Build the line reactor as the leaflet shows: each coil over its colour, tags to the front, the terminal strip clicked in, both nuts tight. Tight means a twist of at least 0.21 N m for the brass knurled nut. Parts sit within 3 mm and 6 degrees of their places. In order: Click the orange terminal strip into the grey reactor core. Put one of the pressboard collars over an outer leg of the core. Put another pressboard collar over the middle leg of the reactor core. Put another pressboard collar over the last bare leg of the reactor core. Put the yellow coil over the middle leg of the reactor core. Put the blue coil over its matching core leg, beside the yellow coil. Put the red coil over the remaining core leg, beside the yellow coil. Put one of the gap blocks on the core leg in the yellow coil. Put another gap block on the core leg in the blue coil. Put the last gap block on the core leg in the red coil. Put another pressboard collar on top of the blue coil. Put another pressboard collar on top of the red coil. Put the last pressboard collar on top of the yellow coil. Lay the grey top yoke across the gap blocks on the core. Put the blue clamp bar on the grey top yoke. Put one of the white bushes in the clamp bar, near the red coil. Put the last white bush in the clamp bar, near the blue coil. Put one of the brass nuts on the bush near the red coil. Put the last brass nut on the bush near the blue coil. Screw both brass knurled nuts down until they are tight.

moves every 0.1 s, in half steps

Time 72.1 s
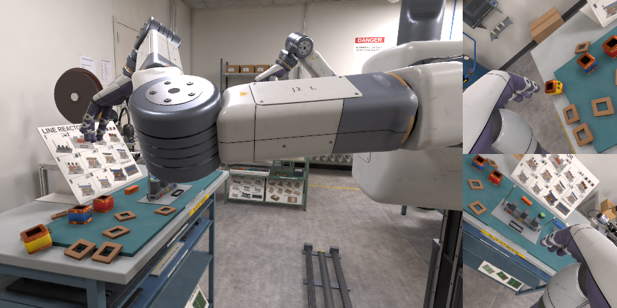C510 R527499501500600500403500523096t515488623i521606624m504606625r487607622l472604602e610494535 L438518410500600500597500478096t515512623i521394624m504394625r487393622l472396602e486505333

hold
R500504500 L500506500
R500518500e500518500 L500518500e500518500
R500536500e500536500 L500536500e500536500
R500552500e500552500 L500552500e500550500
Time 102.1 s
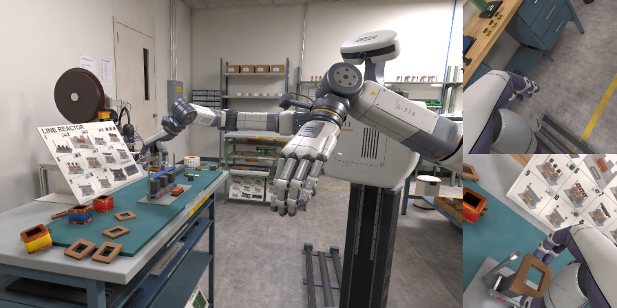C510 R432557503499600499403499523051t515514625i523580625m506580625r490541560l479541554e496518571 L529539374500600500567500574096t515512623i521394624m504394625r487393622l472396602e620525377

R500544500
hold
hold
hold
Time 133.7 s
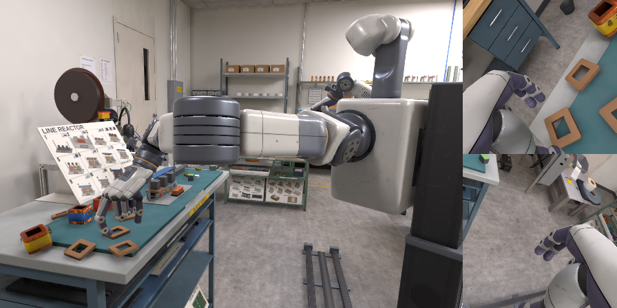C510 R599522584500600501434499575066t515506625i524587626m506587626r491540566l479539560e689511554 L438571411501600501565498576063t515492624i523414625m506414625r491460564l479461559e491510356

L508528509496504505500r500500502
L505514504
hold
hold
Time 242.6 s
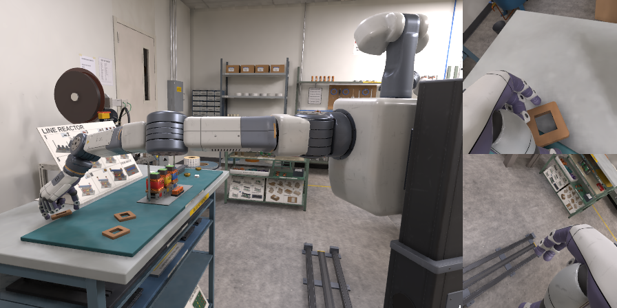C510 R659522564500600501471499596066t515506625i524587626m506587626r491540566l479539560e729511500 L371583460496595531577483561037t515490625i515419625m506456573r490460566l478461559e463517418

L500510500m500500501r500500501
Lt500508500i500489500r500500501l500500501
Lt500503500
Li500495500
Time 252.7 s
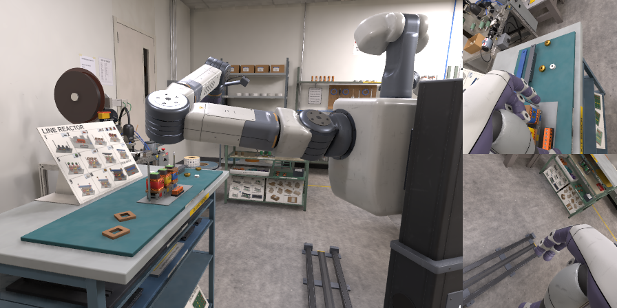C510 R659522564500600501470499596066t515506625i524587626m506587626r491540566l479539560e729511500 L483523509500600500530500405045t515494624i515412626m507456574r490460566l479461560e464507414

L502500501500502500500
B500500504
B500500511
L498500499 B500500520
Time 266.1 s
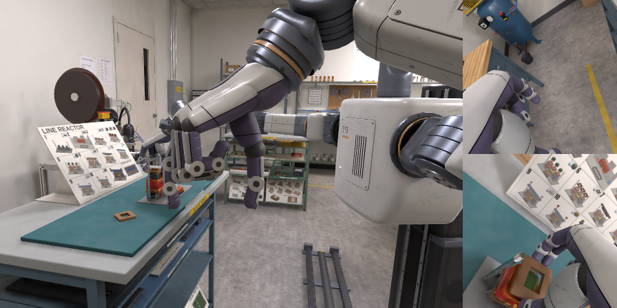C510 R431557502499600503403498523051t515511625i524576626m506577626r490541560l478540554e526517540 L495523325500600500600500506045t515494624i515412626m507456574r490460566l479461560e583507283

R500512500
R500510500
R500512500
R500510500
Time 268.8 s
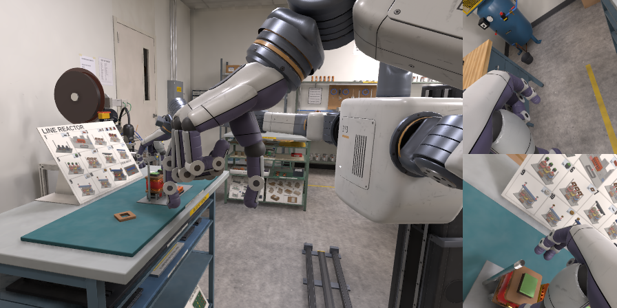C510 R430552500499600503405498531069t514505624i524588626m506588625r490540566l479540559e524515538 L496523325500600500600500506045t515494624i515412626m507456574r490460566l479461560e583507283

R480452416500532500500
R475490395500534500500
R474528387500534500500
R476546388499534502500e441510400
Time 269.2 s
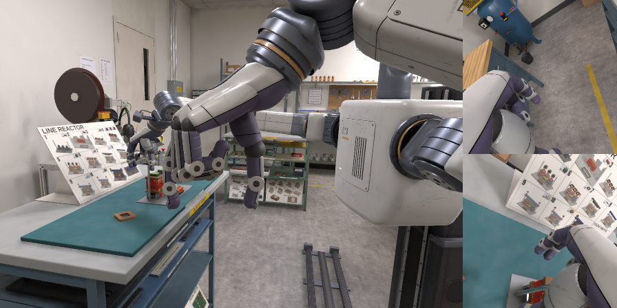C510 R426551480500600502414499552069t514505624i524588626m506588625r490540566l479539559e512513523 L495523325500600500600500506045t515494624i515412626m507456574r490460566l479461560e583507283

R475556392499532502500e448514393
R477562399499532502500
R480576411500532500500
R482578423499530502500
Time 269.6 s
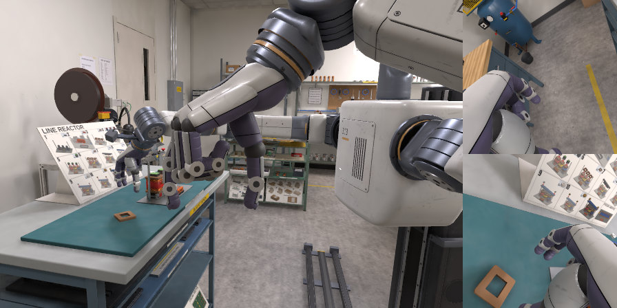C510 R422563462500600501427499569069t514505624i524588626m506588625r490540566l479539559e503517502 L495523325500600500600500506045t515494624i515412626m507456574r490460566l479461560e583507283

R490578451499526502500
R496564475499520502500
R498536493500512500500
R500516497500504500500
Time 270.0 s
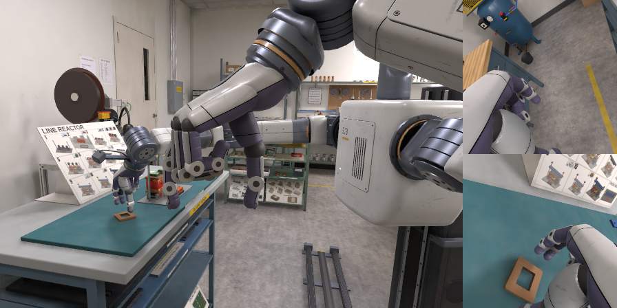C510 R421574457500600501436499577069t514505624i524588626m506588625r490540566l479539559e501523491 L495523325500600500600500506045t515494624i515412626m507456574r490460566l479461560e583507283

hold
hold
R499520504
R496538507499500502500
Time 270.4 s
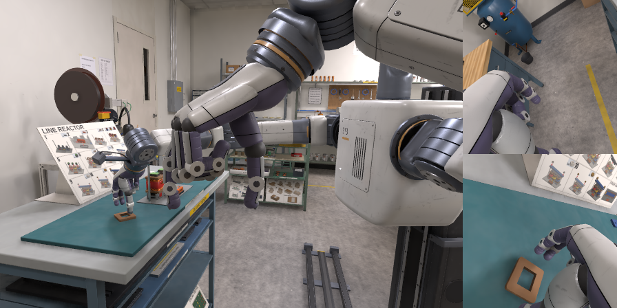C510 R421576457499600501436499577069t514505624i524588626m506588625r490540566l479539559e501524491 L496523325500600500600500506045t515494624i515412626m507456574r490460566l479461560e583507283

R496544507
R499534504
R500518500
hold
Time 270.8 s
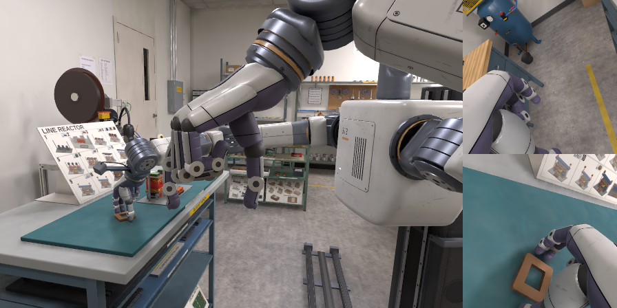C510 R420582458499600500436499577069t514505624i524588626m506588625r490540566l479539559e502528491 L495523325500600500600500506045t515494624i515412626m507456574r490460566l479461560e583507283

Rt501501500
R500502500
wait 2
Rt501506500i500496499m500494500
Rt500512500i500490499m500488500
Rt500512500i500489500m500489500
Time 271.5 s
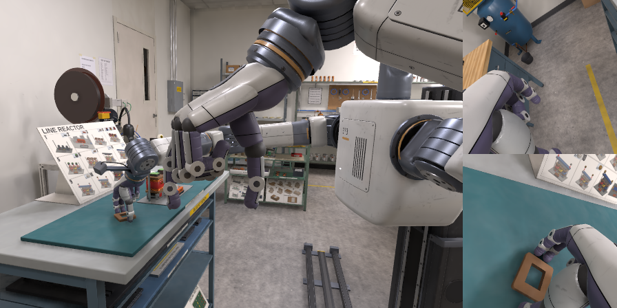C510 R420582457499600500436499577060t515508624i524583625m506582625r490540566l479539559e502528491 L496523325500600500600500506045t515494624i515412626m507456574r490460566l479461560e583507283

R499502502500500500500t500505500i499499500m500499500
Rt501506500i499500500m500500499r500500497l500500498
Rt501507500i500499500m500499500
Rr500500497l500500497
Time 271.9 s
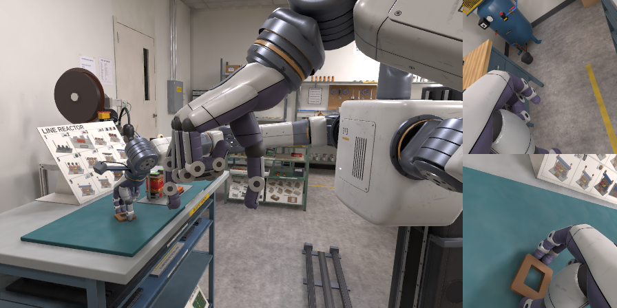C510 R420582457499600500436499577052t515512625i523580625m506579625r490540564l479540557e502528491 L496523325500600500600500506045t515494624i515412626m507456574r490460566l479461560e583507283

Ri500498500m500498500r500500497
Ri500497500m500497500l500501498
Rr500501498l500501498
hold
Rt500507499r500501499
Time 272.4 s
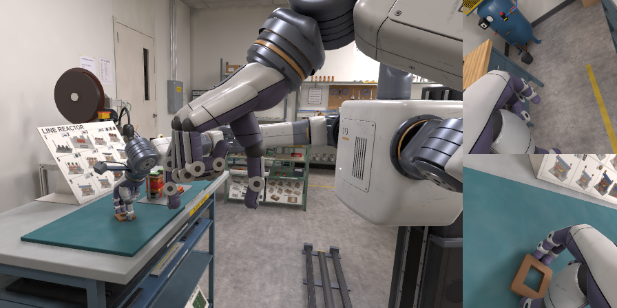C510 R420582457499600500436499577051t515513624i524579626m507578625r490541560l478541554e502528491 L496523325500600500600500506045t515494624i515412626m507456574r490460566l479461560e583507283

hold
Rr500501499
R500500500
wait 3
R499486502500498500500
R499466502500496500500
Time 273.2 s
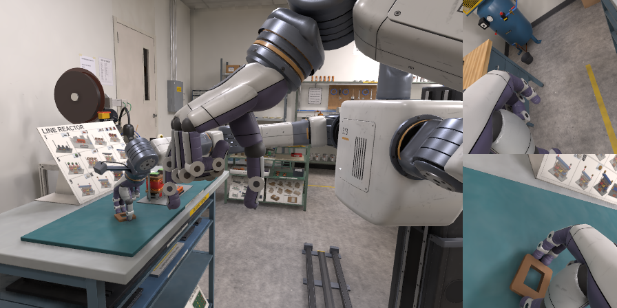C510 R420581458499600500436499577051t515513624i524579626m507578626r490542559l478541554e502528491 L495523325500600500600500506045t515494624i515412626m507456574r490460566l479461560e583507283

R499434502500492500500
R502406501500486500500e502448525
R503384508500480500500
R507380522500478500500
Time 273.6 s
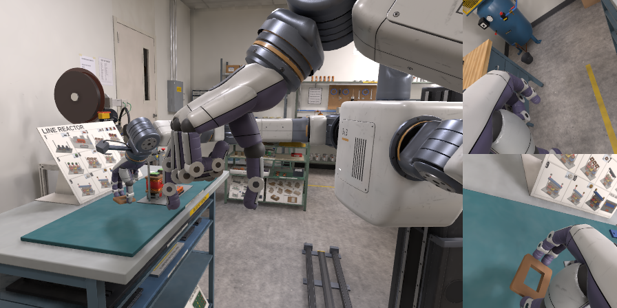C510 R420566458499600500429499571051t515513624i524579626m507579626r490542559l478541554e502519496 L495523325500600500600500506045t515494624i515412626m507456574r490460566l479461560e583508283

R510386543500476500500
R516398567500476500500
R523418586500478500500
R528436602498478499500e543472599
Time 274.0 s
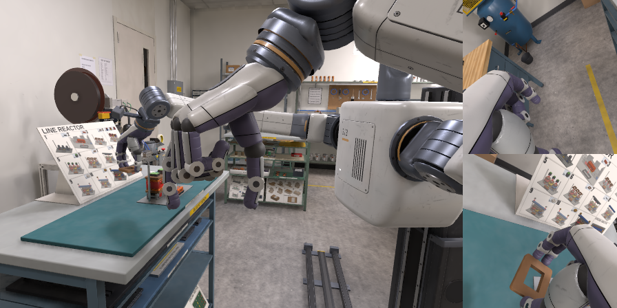C510 R423546469498600500419499559051t515513624i524579626m507579626r490542559l478541554e506511509 L495523325500600500600500506045t515494624i515412626m507456574r490460566l479461560e583508283

R528452613500476500500
R530462617500476500500
R530468617500478500500
R532472618501478498500
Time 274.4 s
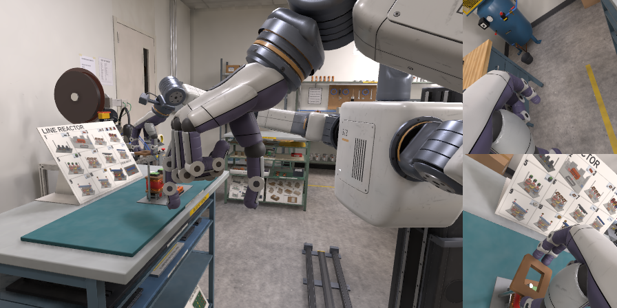C510 R429537491498600500411498546051t515513624i524579626m507579626r490542559l478541554e517509529 L495523325500600500600500506045t515494624i515412626m507456574r490460566l479461560e583508283

R530488617501476498500e566504579
R530514614500476500500e573512578
R526550598498478499500
R517584568498478499500
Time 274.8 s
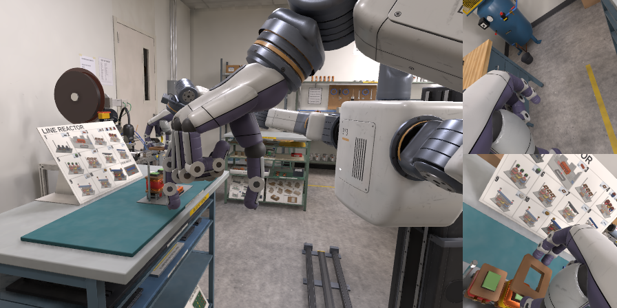C510 R434539513498600500405498532051t515513624i524579626m507579626r490542559l478541554e529512543 L496523325500600500600500506045t515494624i515412626m507456574r490460566l479461560e583508283

R509594538500480500500
R502586515500484500500
R502558504
R502528501500496500500
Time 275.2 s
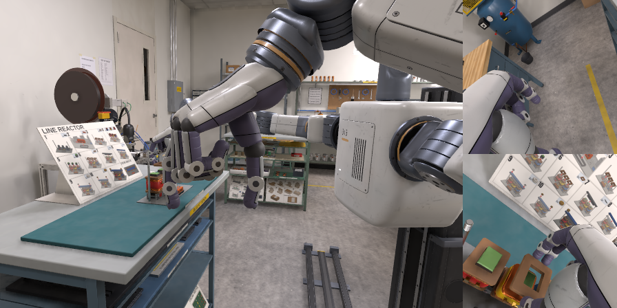C510 R435555518499600500402499521051t515513624i524579626m507579626r490542559l478541554e535518548 L495523325500600500600500506045t515494624i515412626m507456574r490460566l479461560e583508283

hold
hold
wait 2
R498500499502500501500
R497500497503500503500
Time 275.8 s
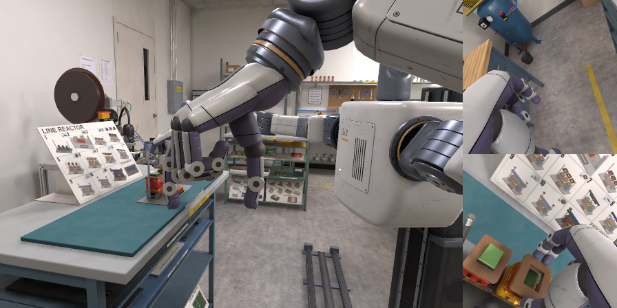C510 R435556518499600500402499521051t515513624i524579626m507579626r490542559l478541554e535519548 L495523325500600500600500506045t515494624i515412626m507456574r490460566l479461560e583508283

R497502497503498503500
R496502499505498504500
R497502500
R499502502503498503500
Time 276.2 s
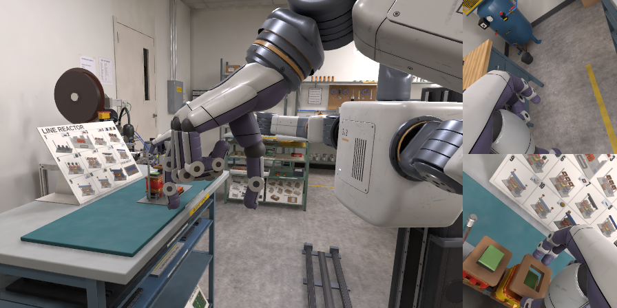C510 R435556518496600503402496520051t515513624i524579626m507579626r490542559l478541554e535519548 L495523325500600500600500506045t515494624i515412626m507456574r490460566l479461560e583508283

R500504500
R500506500
R500508500
R500510500
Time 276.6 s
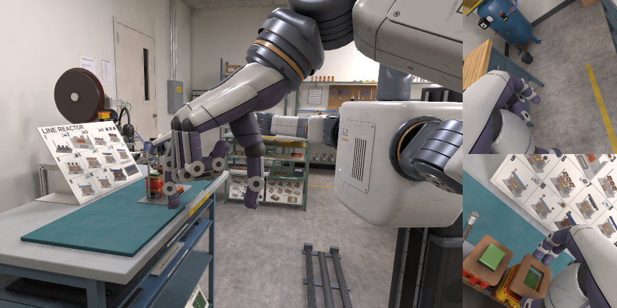C510 R435557518496600503402495519051t515513624i524579626m507579626r490542559l478541554e535519548 L495523325500600500600500506045t515494624i515412626m507456574r490460566l479461560e583508283

R500512500
R500512500
R500512500t502506500i499497500m500497499
R500514500
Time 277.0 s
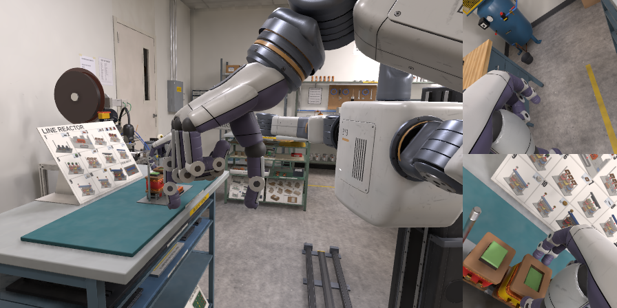C510 R435559518496600503402495519051t515513624i524579626m507579626r490542559l478541554e535520548 L496523325500600500600500506045t515494624i515412626m507456574r490460566l479461560e583508283

R500512500
R500510500
R500510500
R500510500
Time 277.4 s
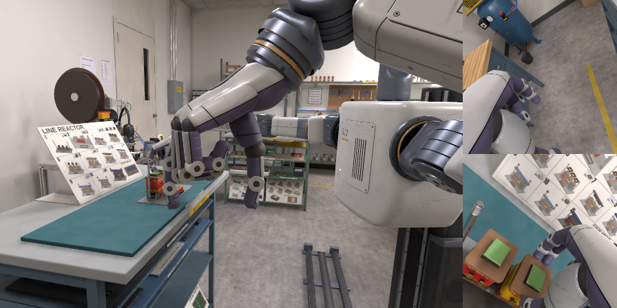C510 R435561518496600503402495519051t516513624i523579626m507578625r490542559l478541554e535521548 L496523325500600500600500506045t515494624i515412626m507456574r490460566l479461560e583508283

R498510499
hold
Rt500506499
R500502500
hold
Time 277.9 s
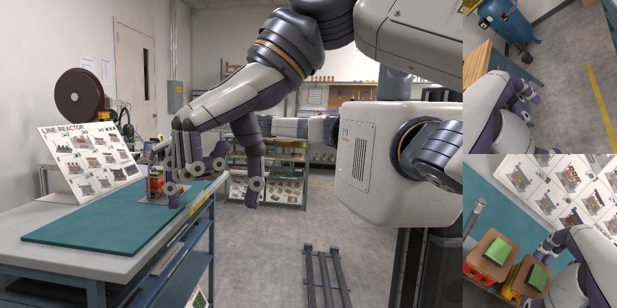C510 R435562518496600503402495519051t515513624i523579626m507578625r490542559l478541554e535521548 L496523325500600500600500506045t515494624i515412626m507456574r490460566l479461560e583508283

R500502500t500505500i500498499m500498499
Rt500502500i500499500m500499500
Rt500499500i500501500m500501500
Rt500497500i500503500m500503500
Rt500495500i500505500m500505500
Rt500493500i500507500m500508500r500500502l500500502
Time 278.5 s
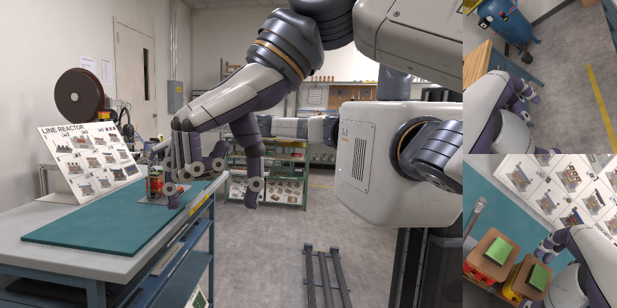C510 R435563518496600503402495519059t515509624i523583626m507583625r490542559l478541554e535521548 L495523325500600500600500506045t515494624i515412626m507456574r490460566l479461560e583508283

Rt500496500m500506500l500500503
hold
Rr500500502
Rl500500502
R500494500r500500502
R500472500501502498500r499500502
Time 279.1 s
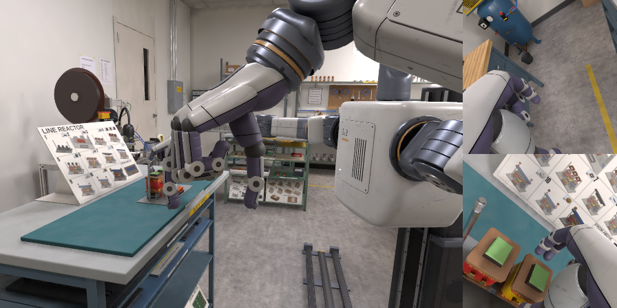C510 R435563518496600503402495519067t515506624i523587626m507587625r490542563l478540558e535521548 L495523325500600500600500506045t515494624i515412626m507456574r490460566l479461560e583508283

R502442501501504498500l501499501e494474498
R505410510501510498500r500499501
R514396523501514498500r500499501
R530404548503516497500
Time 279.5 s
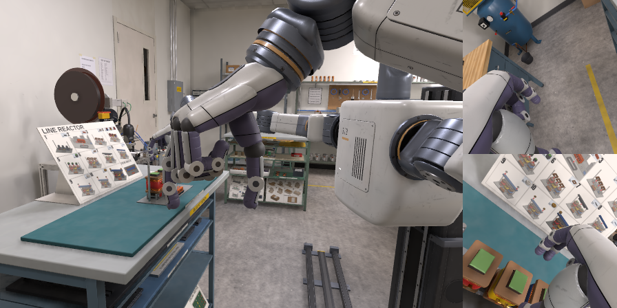C510 R436548519497600504403496524067t515506624i523587626m507587625r490541565l479539559e535516548 L495523325500600500600500506045t515494624i515412626m507456574r490460566l479461560e583507283

R544428571503518497500r500499501
R557464593503518497500
R560494601503518497500
R563514604503516497500
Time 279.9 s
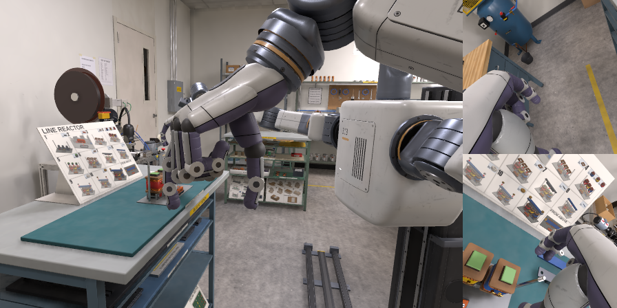C510 R445539535499600506407497535067t515506624i523587626m507587625r490540566l479539559e543514554 L495523325500600500600500506045t515494624i515412626m507456574r490460566l479461560e583508283

R563522604503516497500
R565524602503516497500
R563524604503516497500
R563526601503516497500
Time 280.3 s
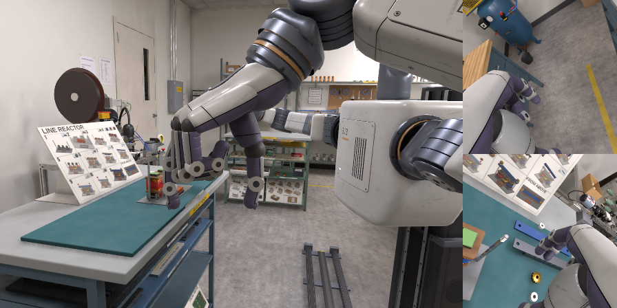C510 R457543555502600508411498545067t515506624i523587626m507587625r490540566l479539559e557516560 L495523325500600500600500506045t515494624i515412626m507456574r490460566l479461560e583508283

R562526602503518497500
R563526601503518497500
R562526602503518497500
R562528600503516497500
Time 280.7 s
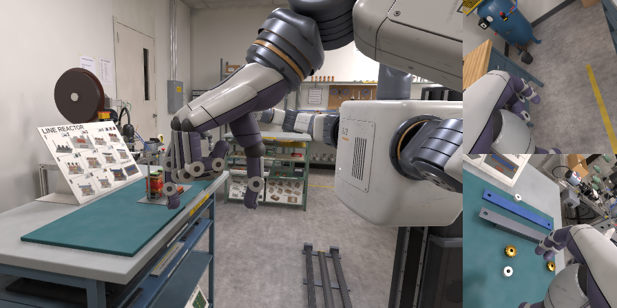C510 R469548575504599509417499555067t515506624i523587626m507587625r490540566l479539559e569517563 L495523325500600500600500506045t515494624i515412626m507456574r490460566l479461560e583508283

R558530594503516497500
R549532578501512498500
R533530556501510498500
R517520529
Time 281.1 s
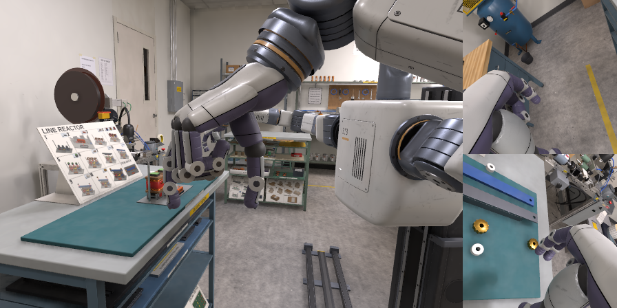C510 R479554591507599509422499562067t515506624i523587626m507587625r490540566l479539559e577517564 L496523325500600500600500506045t515494624i515412626m507456574r490460566l479461560e583508283

R506508511
hold
R500500500500500500500
hold
B499497503
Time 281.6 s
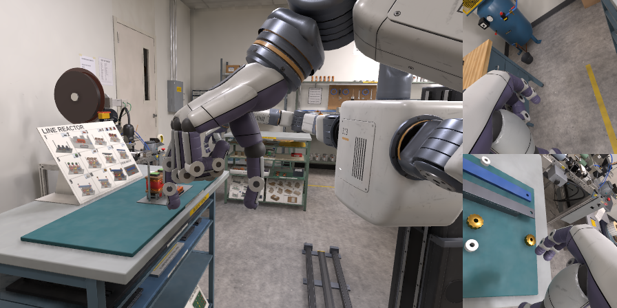C510 R480555592507599510422499563067t515506624i523587626m507587625r490540566l479539559e578517564 L495523325500600500600500506045t515494624i515412626m507456574r490460566l479461560e583508283

B497489511
B493478523
B489466535
B486455546
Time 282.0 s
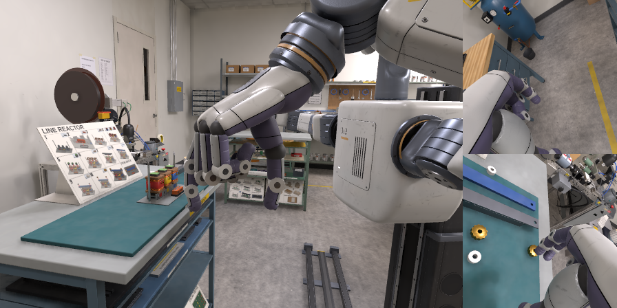C510 R472555592507599510419499558067t515506624i523587626m507587625r490540566l479539559e572517571 L503523326500600500599500512045t515494624i515412626m507456574r490460566l479461560e593508290

B482446554
B477441560
B472439563
B469439565
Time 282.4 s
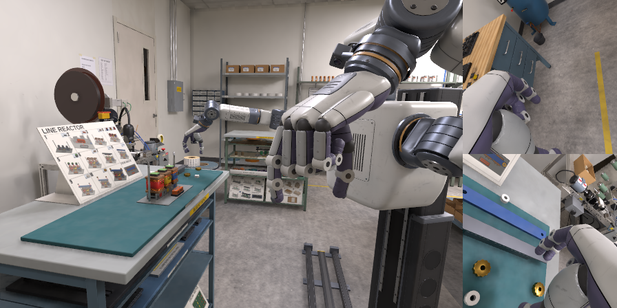C510 R453556592505599511410500544067t515506624i523587626m507587625r490540566l479539559e555517587 L527523335500600500596500528045t515494624i515412626m507456574r490460566l479461560e622508314

B469442563
B469448559
B469455553
B472464544
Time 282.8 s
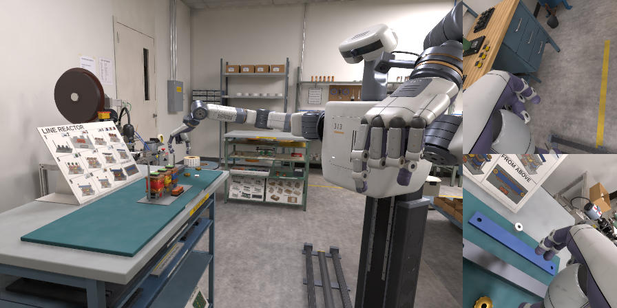C510 R437556588503599511404500528067t515506624i523587626m507587625r490540566l479539559e539517600 L555523348500600500590500544045t515494624i515412626m507456574r490460566l479461560e652508343

B479474533
B486484522
B494493509
hold
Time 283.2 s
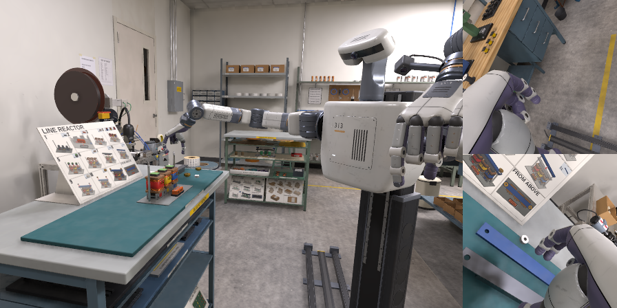C510 R433555585502599512402499521067t515506624i523587626m507587625r490540566l479539559e533517604 L567522354500600500586500550045t515494624i515412626m507456574r490460566l479461560e664508356

R498500496
hold
hold
hold
